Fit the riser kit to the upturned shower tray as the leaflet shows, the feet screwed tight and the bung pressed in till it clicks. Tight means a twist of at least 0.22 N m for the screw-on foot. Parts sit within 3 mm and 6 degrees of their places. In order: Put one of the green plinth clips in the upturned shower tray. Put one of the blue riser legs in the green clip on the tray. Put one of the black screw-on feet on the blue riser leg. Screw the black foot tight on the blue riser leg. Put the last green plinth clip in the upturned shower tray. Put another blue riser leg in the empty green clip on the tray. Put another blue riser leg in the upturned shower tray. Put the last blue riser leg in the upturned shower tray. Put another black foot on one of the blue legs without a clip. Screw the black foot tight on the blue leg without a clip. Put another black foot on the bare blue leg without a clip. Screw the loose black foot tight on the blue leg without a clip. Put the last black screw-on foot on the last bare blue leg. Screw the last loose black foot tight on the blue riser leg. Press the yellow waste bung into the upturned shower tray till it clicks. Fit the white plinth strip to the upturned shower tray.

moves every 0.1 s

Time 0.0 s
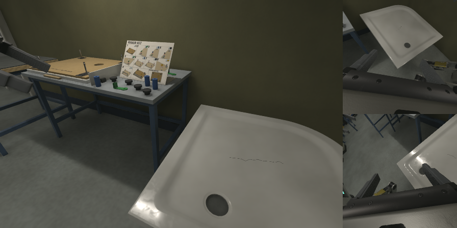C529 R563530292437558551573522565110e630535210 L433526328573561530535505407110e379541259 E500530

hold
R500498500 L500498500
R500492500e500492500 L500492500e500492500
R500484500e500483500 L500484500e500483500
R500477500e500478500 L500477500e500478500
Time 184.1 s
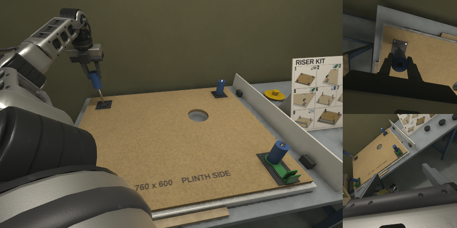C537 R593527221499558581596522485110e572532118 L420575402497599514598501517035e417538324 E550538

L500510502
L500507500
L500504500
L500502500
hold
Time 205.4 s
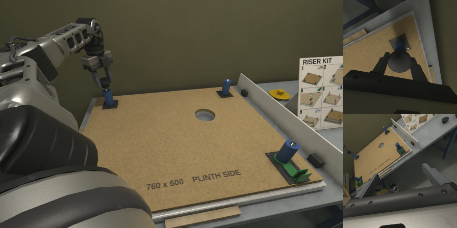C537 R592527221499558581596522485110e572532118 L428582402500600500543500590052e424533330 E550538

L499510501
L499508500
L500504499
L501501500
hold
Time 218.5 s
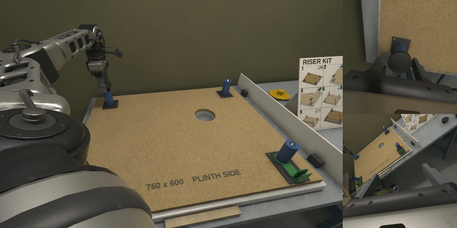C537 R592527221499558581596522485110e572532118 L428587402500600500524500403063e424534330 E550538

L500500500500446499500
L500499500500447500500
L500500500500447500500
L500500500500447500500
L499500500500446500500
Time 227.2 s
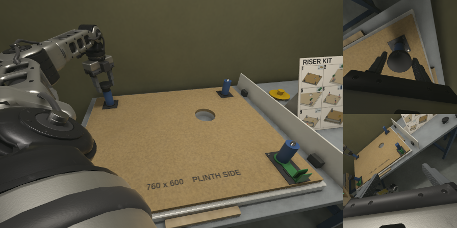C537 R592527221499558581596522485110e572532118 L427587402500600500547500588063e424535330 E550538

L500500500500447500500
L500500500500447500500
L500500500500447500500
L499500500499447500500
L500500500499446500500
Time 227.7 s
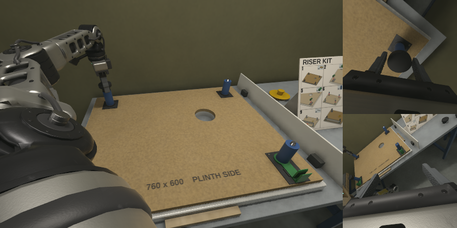C537 R592527221499558581596522485110e572532118 L427587402500600500451500587063e424535330 E550538

L501500500500449500500
L500500499500467500500
L500500500500487500500
hold
hold
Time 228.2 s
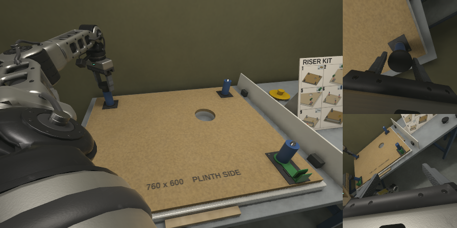C537 R592527221499558581596522485110e572532118 L428587402500600500414500552063e424535330 E550538

L500500500500501500484
hold
hold
hold
L500500500500502500494
L500500500500520500500
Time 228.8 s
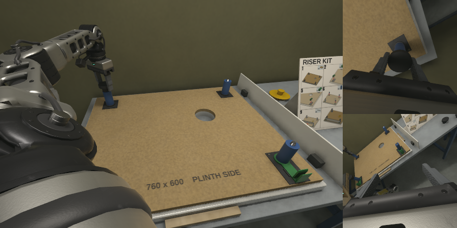C537 R592527221499558581596522485110e572532118 L427587402500600500415500553052e424535330 E550538

L500500500500541500500
L500500500500551500500
L500500500500553500500
L500500500500554500500
L500500500500554500500
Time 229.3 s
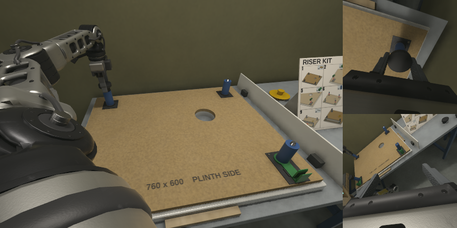C537 R592527221499558581596522485110e572532118 L428587402500600500489500599052e424535330 E550538

L500500500500554500500
L500500500500554500500
L500500500500553500500
L500500501500553500500
L500500501500554500500
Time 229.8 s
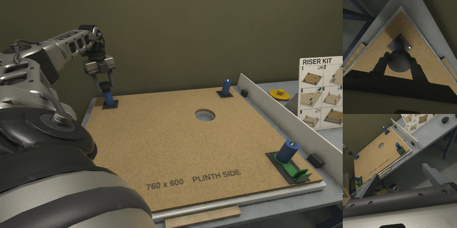C537 R592527221499558581596522485110e572532118 L428587402500600500578500562052e424535330 E550538

L500500501500554500500
L500500501500553500500
L500500501500553500500
L500500501501554500500
L501500501501554500500
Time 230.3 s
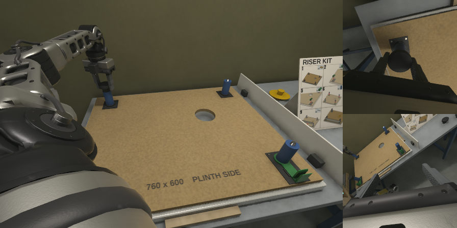C537 R592527221499558581596522485110e572532118 L427587402500600499594500467052e424535330 E550538

L501500501500554500500
L501500501500554500500
L501500501500553500500
L501500501500553500500
L501500501500554500500
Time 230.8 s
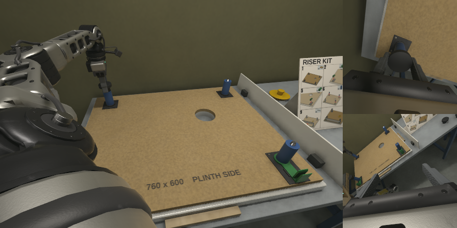C537 R592527221499558581596522485110e572532118 L427587402499600499522500402052e424535330 E550538

L501500500500554500500
L501500500500554500500
L501500500500554500500
L501500500500553500500
L501500500499553500500
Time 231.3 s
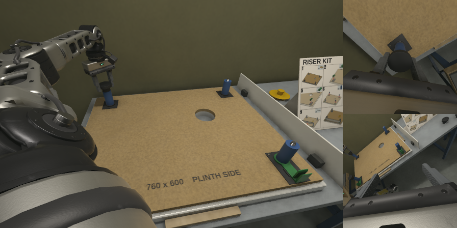C537 R592527221499558581596522485110e572532118 L427587402499600500429499429052e424535330 E550538

L501500500499554500500
L501500500500552500500
L501500499500533500500
L501500499500512500500
hold
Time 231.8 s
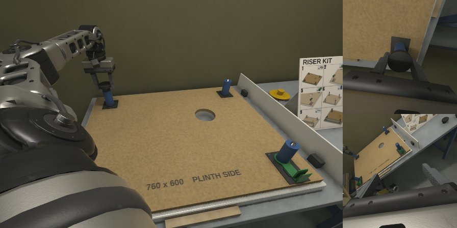C537 R592527221499558581596522485110e572532118 L427587402500600500400500492052e424535330 E550538

hold
L501500499499500500514
L501500499499500500511
L500500500
L499500500
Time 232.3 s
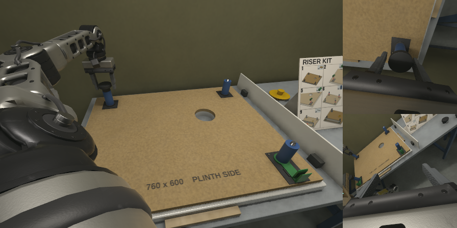C537 R592527221499558581596522485110e572532118 L427587402500600500400500492063e424535330 E550538

L500500500500490500500
L500500500500469500500
L500500500500453500500
L500500500500447500500
L500500500501446500500
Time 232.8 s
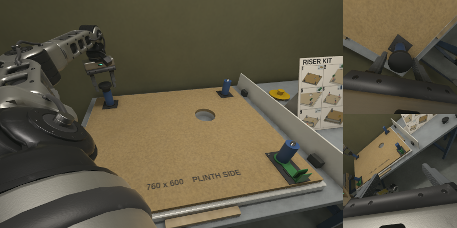C537 R592527221499558581596522485110e572532118 L428587402500600500416499445063e424535330 E550538

L500500500501447500500
L500500500500447500500
L500500500500447499500
L500500500501447499500
L500500500500446500500
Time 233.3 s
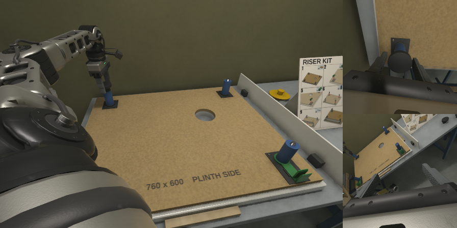C537 R592527221499558581596522485110e572532118 L428587402500600501512501401063e423534329 E550538

L500500500500446500500
L500500500500447500500
L499499500500447500500
L500500500501447500500
L500501500501447500500
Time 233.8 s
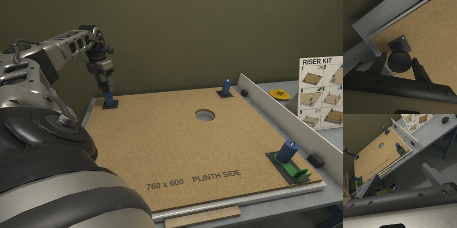C537 R592527221499558581596522485110e572532118 L428587402500600501590501457063e423534329 E550538

L499500500500447499500
L500500501500446499500
L501500500500446500500
L500500500500447500500
L499500500500447500500
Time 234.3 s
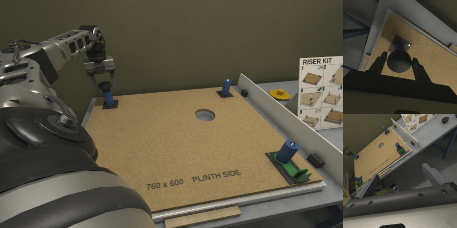C537 R592527221499558581596522485110e572532118 L427587402499600501585500553063e423535330 E550538

L500500500500447500500
L501500500500447500500
L501500500501447500500
L500500500501447500500
L499500499500447500500
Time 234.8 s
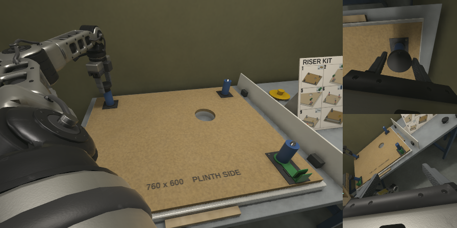C537 R592527221499558581596522485110e572532118 L428587402499600501501499600063e423535330 E550538

L500500499500446499500
L500500500500446499500
L499500500500447500500
L500500500500457500500
L501500500500478500500
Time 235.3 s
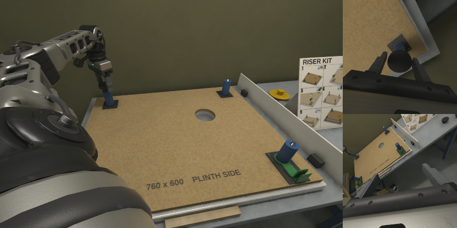C537 R592527221499558581596522485110e572532118 L427587402499600500423499564063e424535330 E550538

hold
L500500500
hold
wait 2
L499500500
hold
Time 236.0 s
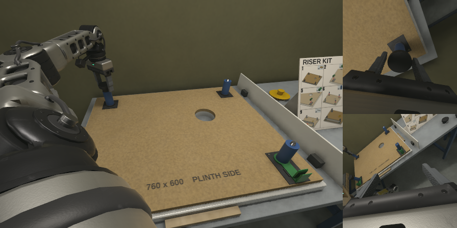C537 R592527221499558581596522485110e572532118 L427587402499600500416499555063e424535330 E550538

hold
hold
L500500500500500500481
hold
hold
hold
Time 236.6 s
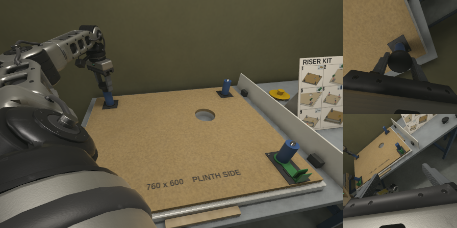C537 R592527221499558581596522485110e572532118 L427587402499600500416499555052e424535330 E550538

L500500500500510500500
L500500500500531500490
L500500500500546500500
L500500500500552500500
L500500500500553500500
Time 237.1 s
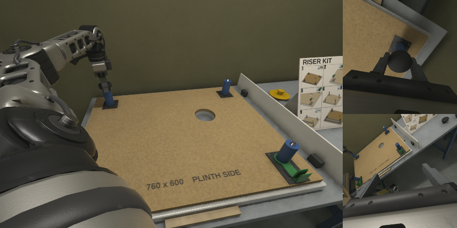C537 R592527221499558581596522485110e572532118 L427587402499600500471500596052e424535330 E550538

L500500500499553500500
L500500500499553500500
L500500500499553500500
L499500500499553500500
L499500500499553501500
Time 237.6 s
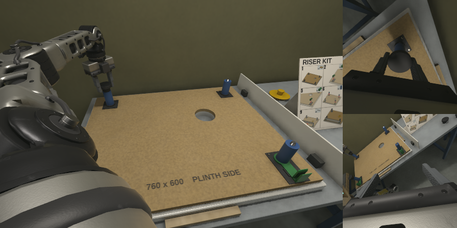C537 R592527221499558581596522485110e572532118 L427587402500600500565500576052e424535330 E550538

L499500500499553501500
L499500500499553501500
L499500500499552501500
L499500500499552501500
L499500500500553501500
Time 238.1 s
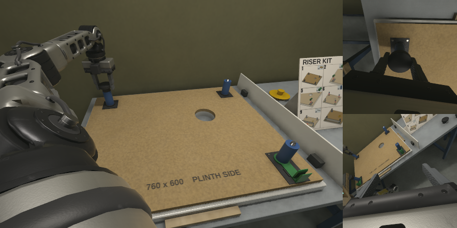C537 R592527221499558581596522485110e572532118 L427587402500600499599500487052e424536330 E550538

L499500500500553501500
L499500500500553501500
L500500500500553501500
L499500500500553501500
L499500500500553501500
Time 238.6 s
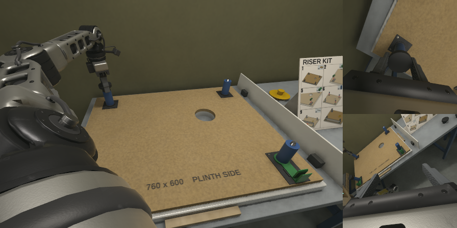C537 R592527221499558581596522485110e572532118 L427587402500600499543499410052e424536330 E550538

L499500500500553501500
L499500500500553501500
L499500500500553501500
L499500500500553500500
L500500500500554500500
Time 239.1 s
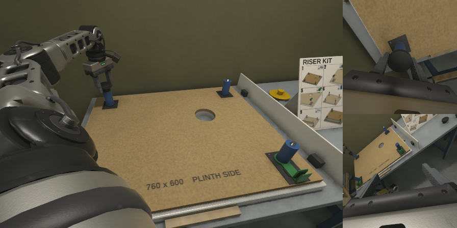C537 R592527221499558581596522485110e572532118 L427587402499600500451500413054e424535330 E550538

L500500499500487500500
hold
hold
L500500500
hold
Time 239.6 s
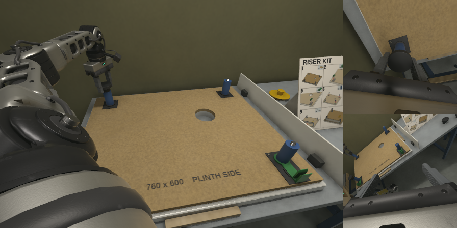C537 R592527221499558581596522485110e572532118 L427588402499600500467499405052e424535330 E550538

L500500500500501500500
L500500500500509500500
L500500500500517500500
L500500500499522500500
L500500500499522500500
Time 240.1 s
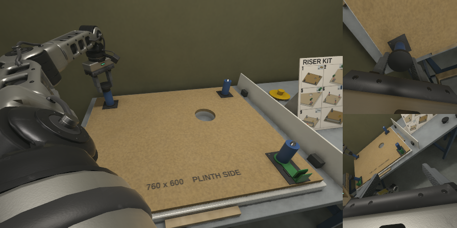C537 R592527221499558581596522485110e572532118 L427588402499600500452499412053e424536330 E550538

L501500499500515500500
hold
hold
L500500499500503500524
hold
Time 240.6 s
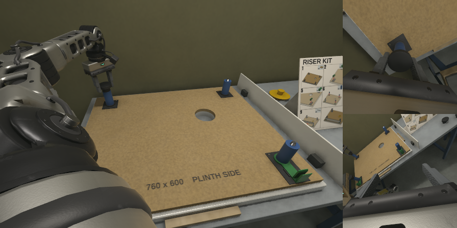C537 R592527221499558581596522485110e572532118 L427588402498600500443499418069e424535330 E550538

hold
hold
hold
hold
L500486500
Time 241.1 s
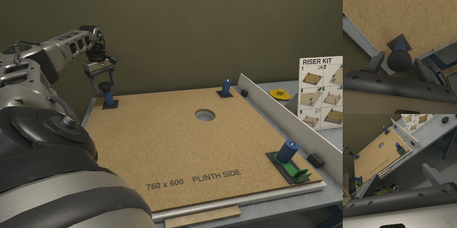C537 R592527221499558581596522485110e572532118 L427587402498600500441499419076e424535330 E550538

L500471500
L500459500
L501454499499501500500
L503462499
L506476499500499500500
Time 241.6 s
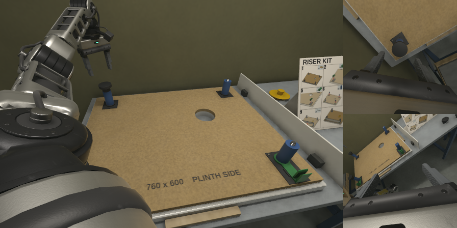C537 R592527221499558581596522485110e572532118 L428567402499600500440499420076e430537334 E550538

L506483499
L506484500
L510484500500498501500
L525488500500493500500
L542493501500488500500
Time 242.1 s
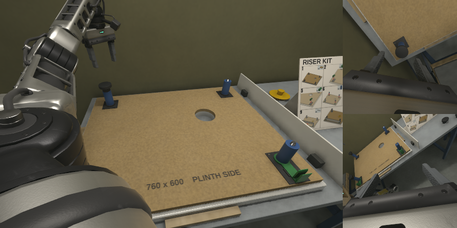C537 R592527221499558581596522485110e572532118 L437559402499600500447499415076e433533336 E550538

Re499500500 L553498502500485500500e512492505
L556500502500484499500e516493508
L555500501500484499500
L556500501500484499500
L556500500500483499500
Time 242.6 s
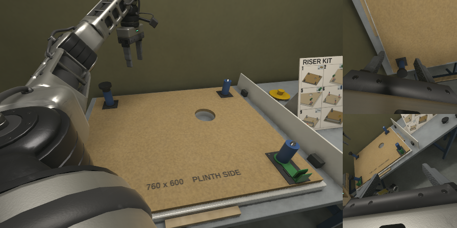C537 R592527221499558581596522485110e572532118 L467558403499600500475499403076e443531340 E550538

L555501497500483500500
L554501495500484500500
L554500493500484499500
L553499490500484499500
L553500488500484500500e527496502
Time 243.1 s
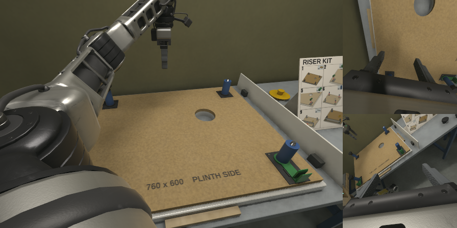C537 R592527221499558581596522485110e572532118 L497558399499600499505499400076e459532344 E550538

L552500485500483500500e524493501
L552500483500483499500e524494500
L551500481500484499500e525495499
L551500479500484500500e527496497
L551499477500483500500e529494496
